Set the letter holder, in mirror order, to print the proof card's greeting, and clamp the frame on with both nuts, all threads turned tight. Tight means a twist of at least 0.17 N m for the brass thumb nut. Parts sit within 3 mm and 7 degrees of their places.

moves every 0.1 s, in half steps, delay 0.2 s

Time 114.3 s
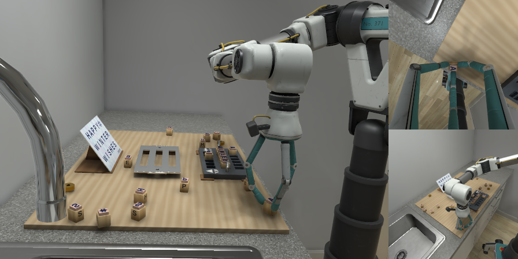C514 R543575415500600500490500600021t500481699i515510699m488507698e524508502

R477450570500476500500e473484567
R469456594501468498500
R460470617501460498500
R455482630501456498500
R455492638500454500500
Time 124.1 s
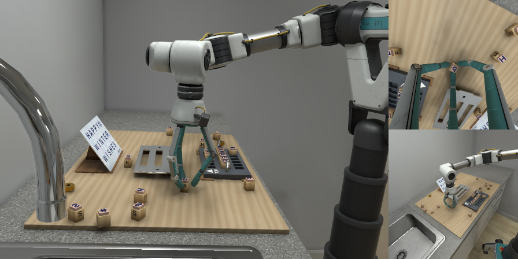C514 R497577440500600500401500511022t500485699i517509699m484508699e516501527

hold
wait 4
R504490501
R503482502
R503468502502502501500
R505460506500506500500
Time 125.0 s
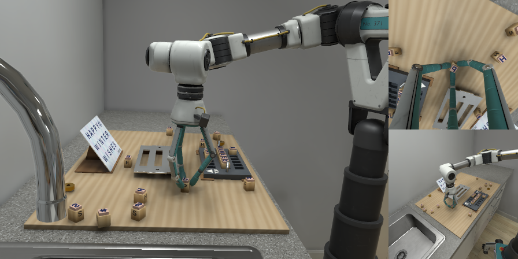C514 R497577440500600500401500511020t500487698i517508699m485507699e516501527

R511452518500520500500
R517452537500536500500
R527458564500560500500
R535468587500580500500t500505498i486495495m514496495
R545480609500598500500
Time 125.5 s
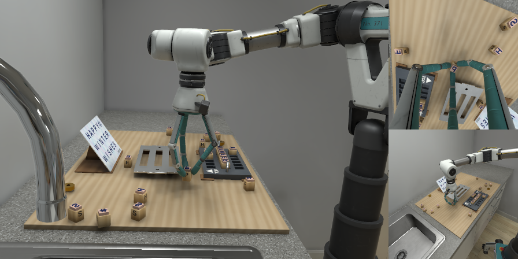C514 R498569443500600500402500521020t500487698i517508699m485507699e515498531

R550490622501610498500
R552496629501616498500
R552498626501616498500
R545500612501604498500
R539502593501588498500
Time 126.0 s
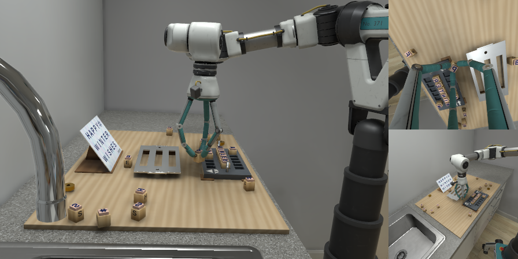C514 R507565468500600499443500582020t500487697i517508699m485507699e518499559

R529506566501566498500
R521506542503544500500
R514504522503524500500
hold
Ri485496496
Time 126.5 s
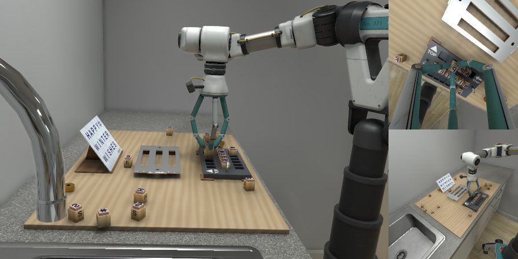C514 R513566484500600500493500600020t500487697i517508699m485507699e523500572

R503498500
hold
Rt500504499i485495495m515496495
R503500500
R503506500
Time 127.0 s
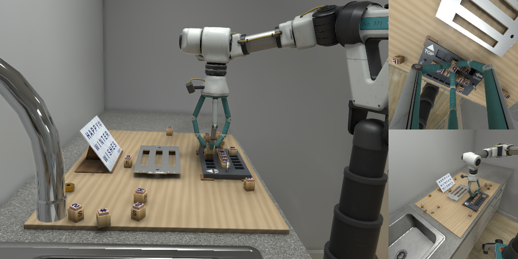C514 R513567485500600500496500600020t500487697i516508699m484507699e523500572

R503512500502498501500
R503520500
R503522500501498498500
R503524500
R501522498501500496500
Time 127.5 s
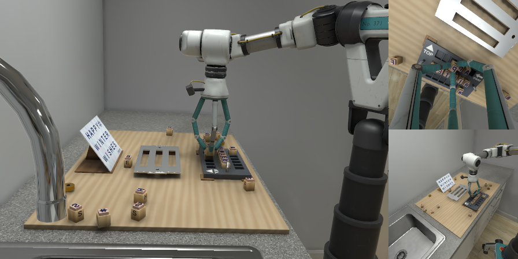C514 R513569485500600501495499600020t500487697i516508699m485507699e523500572

R500518497500500493500
R500514497500500493500
R498510499500500493500m515497495
R500506500
R503502500500500497500
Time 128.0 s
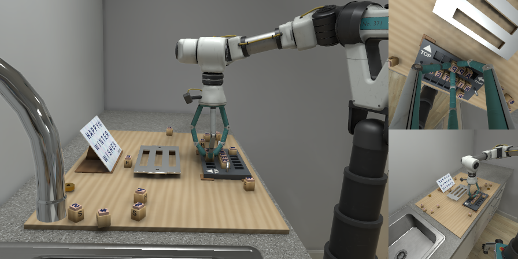C514 R513574485504600501495499600020t500487697i516508699m485507699e523503572

R503500500
hold
hold
Rt500502500i492498498m508498498
Rt500501500i500500501m501500500
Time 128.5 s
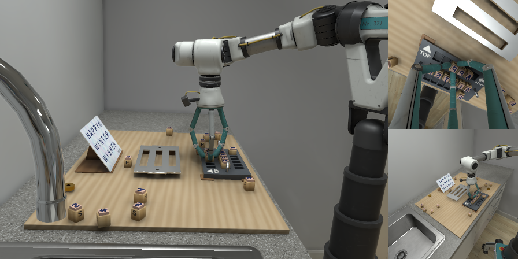C514 R513575485506600501495499600020t500487697i516508699m485508699e523503572

Rt500499500i501500500m499501500
Rt500498500i501501500m499501500
Rt500497500i501501499m498501500
hold
hold
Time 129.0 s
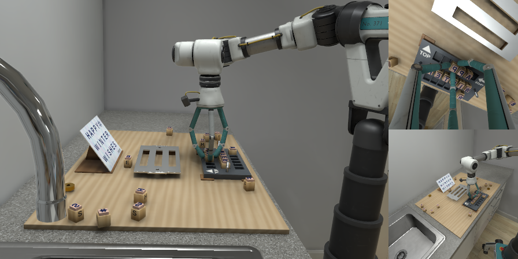C514 R513575485506600501495499600024t500485698i519509700m483509699e523503572

Rt500498500m500501500
Rt500496501i500501500m499501500
Rt500496501
Rt500497501m499501500
R503496500m500501500
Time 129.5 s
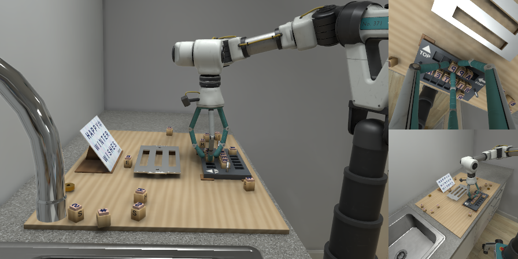C514 R513575485506600501495499600029t500480698i519510699m481510699e523503572

R503492500
R503486500t500499500
R504478498t500497500i503502500m498502500
R504472498
R503468502500502500500m498501500
R501468508500504500500t500499500
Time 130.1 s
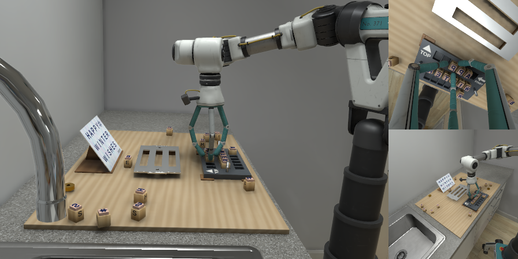C514 R513573485506600501495499600033t500477699i520511699m480511699e523502572

R500474527502512501500
R501484550502522501500
R498492580502534504500
R497498609501546506500
R495498632501554506500
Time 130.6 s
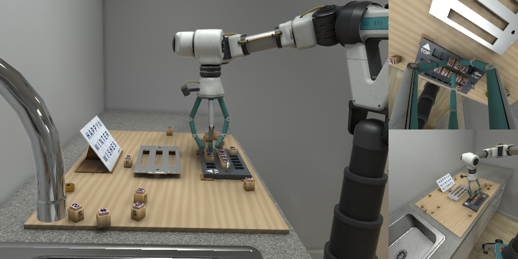C514 R513568489506600501500499600037t500475699i522512699m479512699e524500575

R494498644501560506500
R496498638501558506500
R496500621501552506500
R498504595500542503500
R499506566500530503500
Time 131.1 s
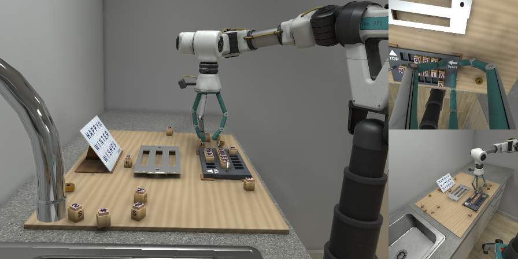C514 R511568517501600500540500591037t500475699i522512699m479512699e541490603

R499506539500518503500
hold
R501500506
hold
hold
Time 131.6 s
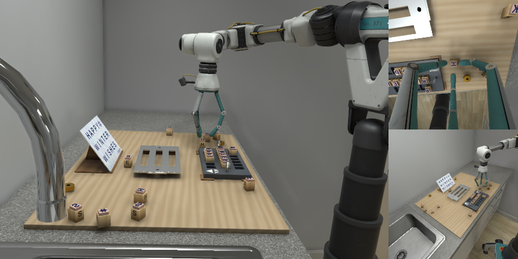C514 R510569529499600500556501583037t500475699i522512699m479512699e547486609

hold
R504504498501498498500
R504512498501496498500
R504520498
R504526498500496500500
R504526498
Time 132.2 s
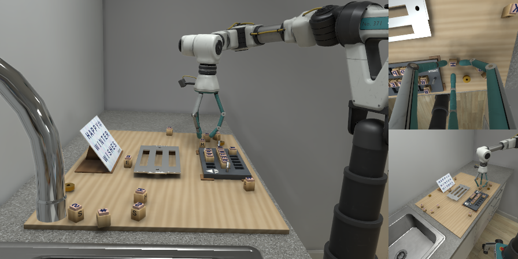C514 R510571529500600500555500584037t500475699i522512699m479512699e547487609

R504526498t500502500i498499500m502499500
R504520498t500508500i494496500m507496500
R504514498t500501500i499500500m501499500
Rt500505499i494497499m507496498
Rt500509497i488493496m512493496
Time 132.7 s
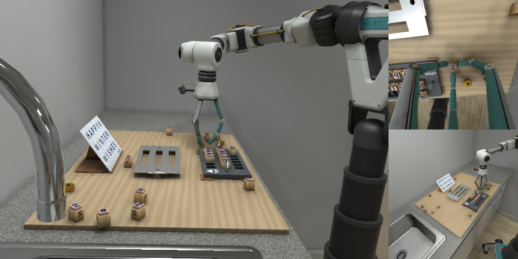C514 R510576529500600500554500584028t500480699i519510699m483510699e546488608

R501498498t500512497i486492496m514492496
Ri488491496m509495497
Rt500508498i491492497m505497498
Rt500506499i493492498m503498499
hold
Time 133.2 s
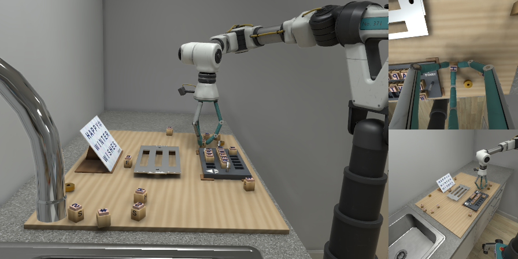C514 R510577529500600500554500584020t500482698i515511699m489506697e546488608

Ri493492497m504498499
hold
hold
R503492500
R503482500
R504470498500498500500i494491497
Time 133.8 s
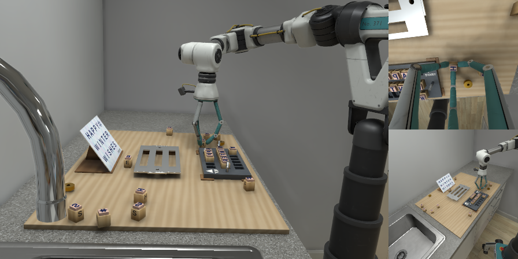C514 R510577529500600500554500584021t500482699i516510699m489507698e546488608

R504460495500494500500
R505454489500484500500
R506454482500468500500
R506458472500446500500
R507466460500428500500e478504479
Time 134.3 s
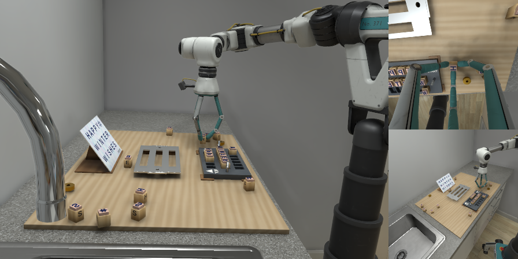C514 R510570528500600500549500587021t500481699i517509699m489507698e546487608

R506478450500408500500e471508472
R507488443500396500500e466510465
R509494440500386500500
R510496438500384500500t500508497i491491496
R509498440500384500500t500509497i490490496m505496498
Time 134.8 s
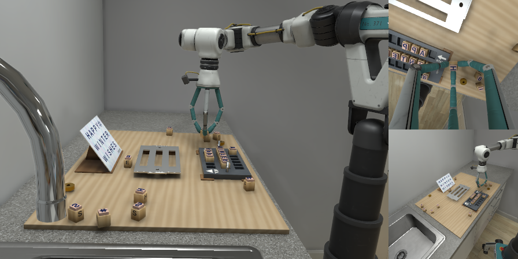C514 R511565521500600500501500600021t500481699i517509699m489507698e541489603

R508498441500390500500t500510496i488489495m507496497
R508500449500402500500t500510497
R507504456500418500500m506496498
R508506469500440500500t500508498i490490496m503497499
R505506479500460500500t500507499i492492497m501499500
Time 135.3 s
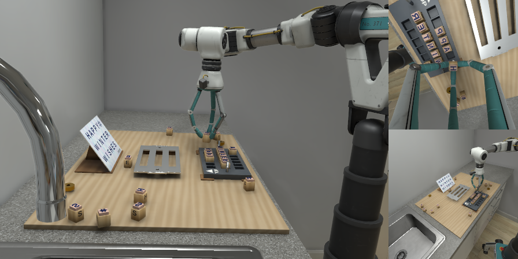C514 R512566508500600500425500566020t500482698i516509699m490506697e533493592

R504504488500478500500
Rt500507498
hold
hold
hold
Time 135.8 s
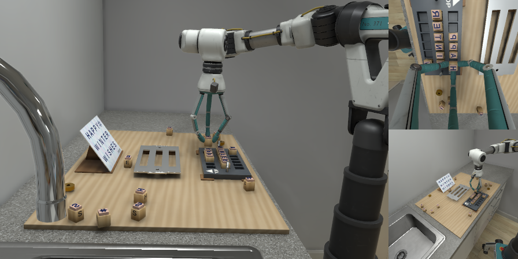C514 R512567504501600501411500546021t500481699i516509699m489507698e531494590

R503502500499500502500
R503508500
R503516500
R503522500
R503524500500500497500
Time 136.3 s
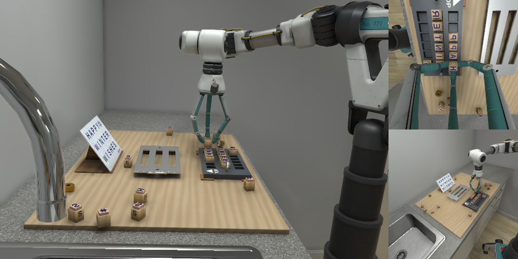C514 R512568504500600500411500546021t500482699i516509699m489507698e531495590

R501524498
R500520500499500494500
R500516500500500493500i492491497m501499500
R500512500500500493500
R500508497500500493500
